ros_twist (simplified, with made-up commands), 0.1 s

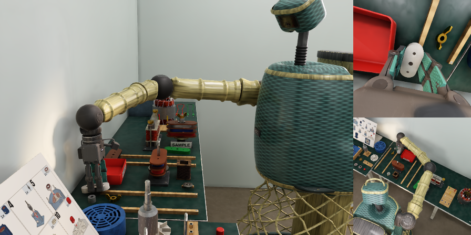R 832 195 34, -7 7 -100, 15 99 6, 42. Base. Camera 676 1158 534, -11 -96 -27, -99 11 2

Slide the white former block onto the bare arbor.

twist: {linear: {x: 0.003, y: 0.000, z: 0.026}, angular: {x: 0.00, y: 0.00, z: 0.00}}
gripper: {position: 0.028}
cmd_vel: {linear: {x: 0.000, y: 0.000}, angular: {z: 0.00}}
